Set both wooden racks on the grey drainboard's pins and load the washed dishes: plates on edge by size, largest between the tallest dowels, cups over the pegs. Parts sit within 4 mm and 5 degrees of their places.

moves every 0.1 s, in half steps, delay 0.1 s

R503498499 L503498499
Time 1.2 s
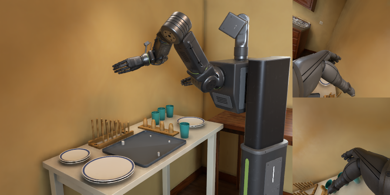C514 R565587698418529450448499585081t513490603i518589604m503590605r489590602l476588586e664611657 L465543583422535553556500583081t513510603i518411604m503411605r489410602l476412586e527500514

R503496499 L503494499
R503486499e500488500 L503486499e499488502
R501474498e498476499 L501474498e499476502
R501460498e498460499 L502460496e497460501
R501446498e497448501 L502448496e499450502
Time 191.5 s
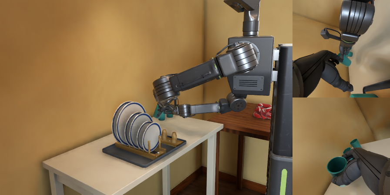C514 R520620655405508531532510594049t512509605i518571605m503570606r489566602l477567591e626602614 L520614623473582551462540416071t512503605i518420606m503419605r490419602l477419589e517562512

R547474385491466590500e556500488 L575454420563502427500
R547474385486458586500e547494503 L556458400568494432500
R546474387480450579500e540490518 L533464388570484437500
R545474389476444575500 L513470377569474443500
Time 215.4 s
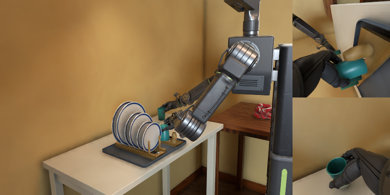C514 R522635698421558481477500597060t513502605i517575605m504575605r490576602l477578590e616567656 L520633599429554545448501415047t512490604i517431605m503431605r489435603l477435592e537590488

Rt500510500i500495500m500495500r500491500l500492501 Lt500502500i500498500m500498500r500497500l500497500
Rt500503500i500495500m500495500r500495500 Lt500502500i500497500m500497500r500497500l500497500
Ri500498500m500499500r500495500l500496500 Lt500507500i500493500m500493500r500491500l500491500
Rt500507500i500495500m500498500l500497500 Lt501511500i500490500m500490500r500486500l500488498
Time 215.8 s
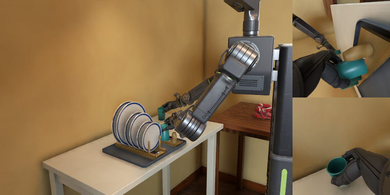C514 R522635698421558481477500597051t513506605i518570605m504570606r490568602l477570592e616567656 L520633599429554545448502415053t512493604i517427605m503428605r489430603l477430592e537591488

Rt500514499i500494500m500497499 Li500493500
Lr500494499l500494498
Rt501514499i500492499m500495499r500498500l500498500 Lt500502500
Ri500491499
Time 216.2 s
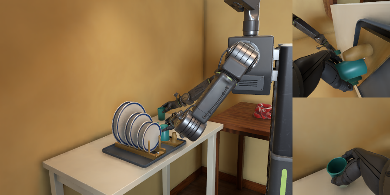C514 R522635698421558481477500597050t513508605i518570605m504570605r490566603l477567592e616567656 L520633599429554545448502415070t513502604i517420605m503420605r489419602l476420590e537591488

Rr500498499
Rr500498499 L501496498
L501492498
R502492496 L501480498
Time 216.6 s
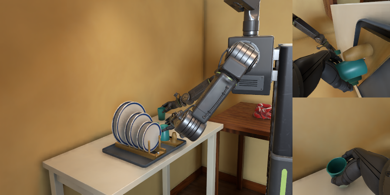C514 R522635698421558481477500597049t513508605i518570605m504570605r490565602l477566592e616567656 L520632599429554545448502415070t513502604i517420605m503420605r489419602l476419589e537590488

R502484496 L502466496501500498500
R502468496499500502500 L502448496504500495500
R503454488496500505500 L505436494509502489500
R508442468488502512500 L507432490520502476500
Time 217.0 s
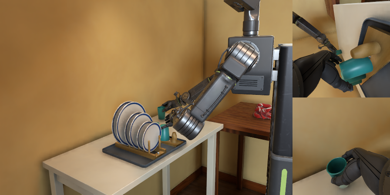C514 R522632698420557481477501597049t513508605i518570605m504569605r490565602l477566592e617564657 L520626599430555546448504415070t513502604i517420605m503420605r489419602l476419589e534588486

R513440440478504521500 L511434485530502463500
R522448407463506534500 L513438480541504448500
R528456379453506547500 L517444477548504436500
R530464358444508556500e563516491 L518446475553506430500
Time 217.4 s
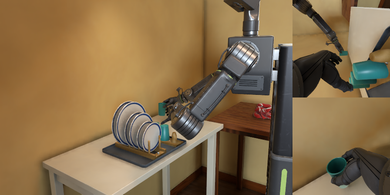C514 R525623686412541475479513597049t513508605i518570605m504569605r490565602l477566592e626560660 L523616597446561558451533419070t513502604i517420605m503420605r489419602l476419589e534586479

R532468345440508561500e552524486 L520448476557504427500
R530470338438508565500e538534480 L518448475558504425500
R531472337438508566500e526548472 L518450475556504424500
R529470336439508569500e516562463 L517452477555504426500
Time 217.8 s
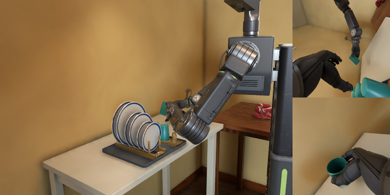C514 R529618662404501474476536590049t513508605i518570605m504569605r490565602l477566592e634564657 L527608594472557577471572437070t513502604i517420605m503420605r489419602l476419589e538588472

R530472334439508569500e506576452 L517456477551504429500
R530470334440510570500e497588442 L516460479547504433500
R530470334440510570500 L513468482540504445500
R527470337442510571500 L509480489525502463500
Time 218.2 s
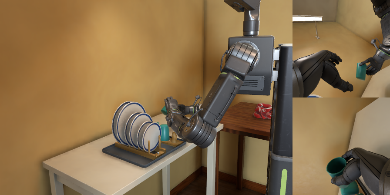C514 R534612636410459486464553577049t513508605i518570605m504569605r490565602l477566592e634577649 L530600591493541591501591459070t513502604i517420605m503420605r489419602l476419589e543591470

R524472342448508569500e492610389 L505488494
R522474357453508562500e500606373 L503496497505500494500
R520478382461506553500e507588376 L503500503
R514484423474504534500 L503508523
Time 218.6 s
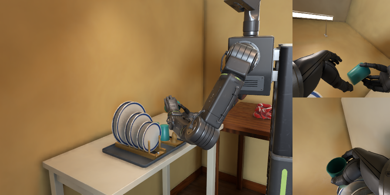C514 R538607614430429505448557563049t513508605i518570605m504569605r490565602l477566592e634593631 L530599591497536593508593464070t513502604i517420605m503420605r489419602l476419589e544592470

R509492460 L500516544
L499522561
L499522561
L501516542
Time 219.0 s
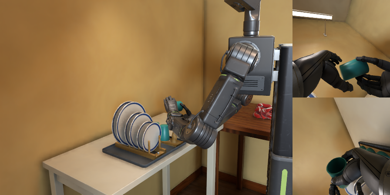C514 R539606609435424510444556561049t513508605i518570605m504569605r490565602l477566592e634597625 L530602599497536593508593464070t513502604i517420605m503420605r489419602l476419589e544594478

R501498498502500501500
hold
hold
L501498498
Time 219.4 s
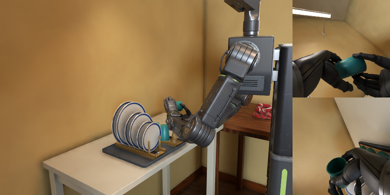C514 R539606609435424510444556561049t513508605i518570605m504569605r490565602l477566592e634597625 L530603601497536593508593464070t513502604i517420605m503420605r489419602l476419589e544594481

hold
hold
R502500501
R502502501t500513498r500500501
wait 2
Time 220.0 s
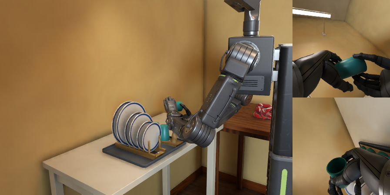C514 R539606609435424510444556561049t513507604i518570605m504569605r490565603l477566592e634597626 L530603601497536593508593464070t513502604i517420605m503420605r489419602l476419589e544594481

hold
Rt500513499r500498499 L503496503499500502500t500499500i500501500m500501500r500502500
L506492507498500504500t500493500i500507500m500507500r500508500l501505502
R503498499 L505490509t500488500i500512500m500512500r500513500l501510502
Lt500488500i500512500m500512500r500513500l500510502
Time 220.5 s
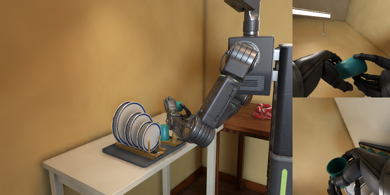C514 R539606609435424510444556561049t513507604i518569605m504569605r490565602l477566592e634597626 L530603602496537593507593463063t513498605i517424605m503423605r489424602l477421590e544594481

L502496501t500493500i500506500m500507500r500505500
Lt500495500m500501500r500504500l500505500
Lt501491500i500504500m500501500r500503500l500504500
Lt501487498i500507499m500502499
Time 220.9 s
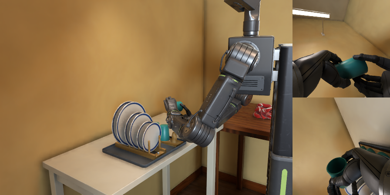C514 R539606609435424510444556561049t513507604i518569605m504569605r490565602l477566592e634597626 L530602603496537593506593463046t513490605i517431605m503432605r489434602l477432592e544594482

hold
Lt501487498i500510499m500505499r500503500l500503500
hold
Ll500503500
R503500499t500507500i500496500m500498500r500499500 Li500510499
Rt501500500i500499500m500499500r500500501e506504492
Rt500499500i500501500m500501500r500501500l500501500
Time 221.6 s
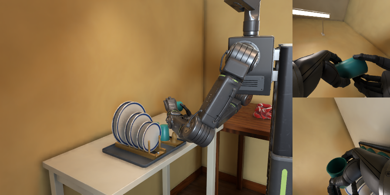C514 R539606609435424510444556561051t513506604i518570605m504570605r490565602l477566592e634597625 L530602603496537593506593463044t513489604i518432605m503433605r489437602l477437592e544594482

R503500499t500499500i500502500m500502500r500502500l500502500
Rt500498500i500503500m500503500r500503499l500503500
Rt500498500i500503500m500503500r500504500l500504500
Rt500493500i500508500m500508500r500513500l500512498
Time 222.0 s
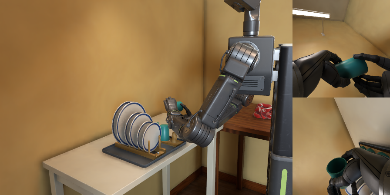C514 R539606609436424510444556561056t513504604i518573605m504572605r490568602l477569592e635597625 L530602602496537593506593463044t513489604i518432605m503433605r489437602l477437592e544595482

Rt500490500i500511500m500511500r500516500l500515496
Rt500492500
hold
Rm500502500
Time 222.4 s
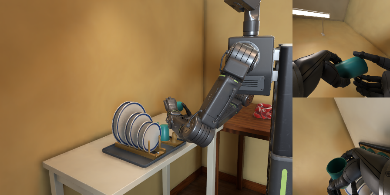C514 R539606609435424510444556561076t513495604i518584605m504583605r490584602l477583588e635597625 L530602602496537593506593463044t513489604i518432605m503433605r489437602l477437592e544595482

Rl500501500
R505504498e506504492 L502498496
R515514496e517506481 L501496492
R528528497e531508470 L504492482499500502500
R542540499e541508461 L505488469498500504500
R551544514e545502472 L505490460492498512500
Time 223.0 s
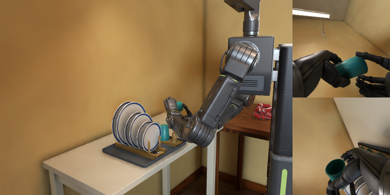C514 R541609609435424510444556561076t513495604i518584605m504583605r490584602l476584588e639598621 L530601601496537593506593463044t513489604i518432605m503433605r489437602l477437592e544594479

R555540538e550494487 L505496459483498523500
R555528564e549482509 L507506464472498538500
R552516585 L508518473460498555500
R541506580 L509526480451498566500
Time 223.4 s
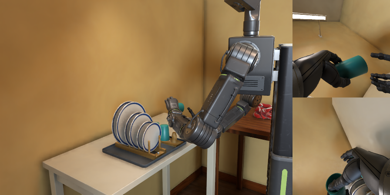C514 R550615615435424510444556561076t513495604i518584605m504583605r490584602l476584588e647596621 L531602595489545589494589454044t513489604i518432605m503433605r489437602l477437592e543591472

R525500553 L510532483446498572500
R511498525 L510534483443498573500
R504498506 L510534483442498575500
L511536481443498573500
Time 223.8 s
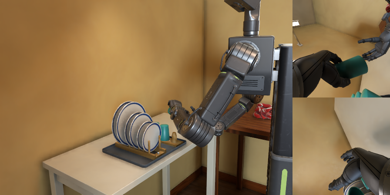C514 R554616624435424510444556561076t513495604i518584605m504583605r490584602l476584588e649593624 L532608592467561572464563431044t513489604i518432605m503433605r489437602l477437592e539588470

L510536483443498573500
L509538484447496564500
L508542486456496555500
L507550490467498540500
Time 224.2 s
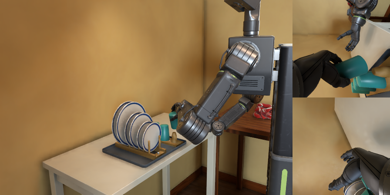C514 R554616624435424510444556561076t513495604i518584605m504583605r490584602l476584588e649593624 L532614589441561552449522417044t513489604i518432605m503433605r489437602l477437592e536587474

L507558494480500526500
L504566495488500512500
L503568497
L502564496
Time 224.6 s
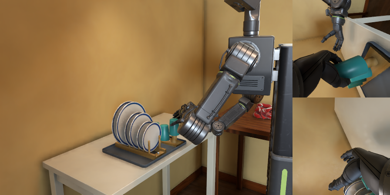C514 R554616624435424510444556561076t513495604i518584605m504583605r490584602l476584588e649593624 L532623588432558545448504415044t513489604i518432605m503433605r489437602l477437592e539590476

L501556498
L501540498
L503522499
L503510499
